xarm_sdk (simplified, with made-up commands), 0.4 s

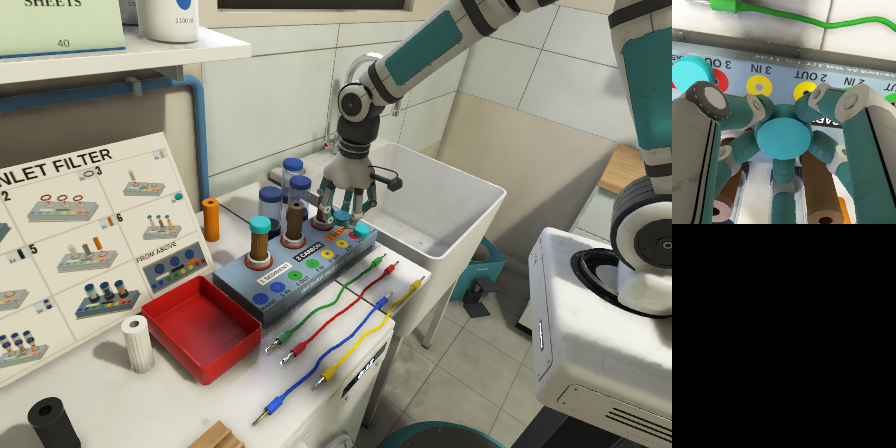R 533 -106 136, -1 0 -100, 89 45 -1, 36, tips 0 -26 146, 24 -8 146, 15 21 146, -16 21 146, -25 -8 146. Base. Camera 350 576 599, 23 -79 -57, -92 -36 14
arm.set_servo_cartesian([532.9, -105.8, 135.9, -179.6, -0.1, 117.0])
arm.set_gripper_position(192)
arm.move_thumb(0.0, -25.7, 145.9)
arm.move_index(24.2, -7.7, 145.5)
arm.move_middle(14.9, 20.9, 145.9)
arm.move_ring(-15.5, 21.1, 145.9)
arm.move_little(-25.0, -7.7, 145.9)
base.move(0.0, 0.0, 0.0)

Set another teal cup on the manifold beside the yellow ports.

arm.set_servo_cartesian([532.5, -105.7, 69.3, -180.0, -0.2, 117.0])
arm.set_gripper_position(114)
arm.move_thumb(0.0, -7.3, 136.3)
arm.move_index(0.2, -0.7, 132.5)
arm.move_middle(0.0, -0.1, 131.9)
arm.move_ring(-1.5, -0.9, 131.9)
arm.move_little(0.9, -1.7, 130.9)
base.move(0.0, -0.1, 0.0)
